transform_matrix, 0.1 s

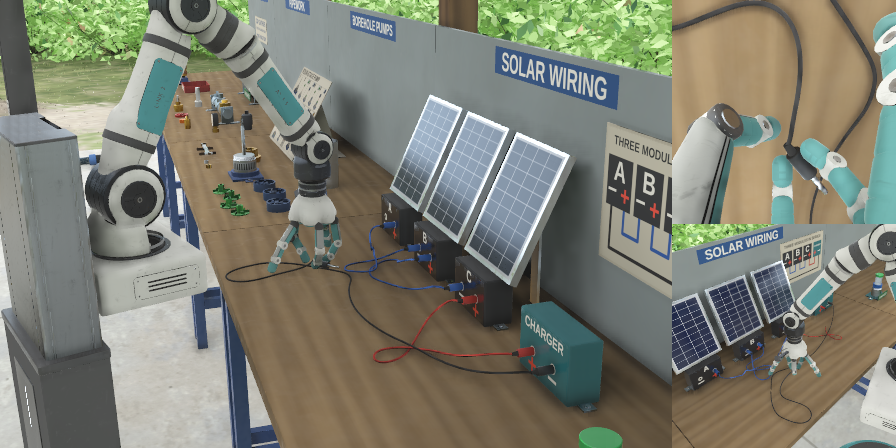R 470 43 64, -2 3 -100, 38 -92 -3, 26, tips 0 -18 145, 97 -32 141, 14 17 145, -14 17 145, -99 -32 140. Base. Camera -402 -1512 719, 49 82 -31, 85 -52 -3
matrix: 0.923 0.385 -0.022 0.470 0.385 -0.922 0.028 0.043 -0.010 -0.034 -0.999 0.064; gripper: 0.026; thumb: 0.000 -0.018 0.145; index: 0.097 -0.032 0.141; middle: 0.014 0.017 0.145; ring: -0.014 0.017 0.145; little: -0.099 -0.032 0.140
base: 0.000 0.000 0.000

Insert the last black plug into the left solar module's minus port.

matrix: 0.856 0.517 -0.020 0.498 0.518 -0.855 0.028 0.092 -0.003 -0.034 -0.999 0.064; gripper: 0.023; middle: 0.013 0.017 0.145; ring: -0.012 0.016 0.145; little: -0.097 -0.031 0.141
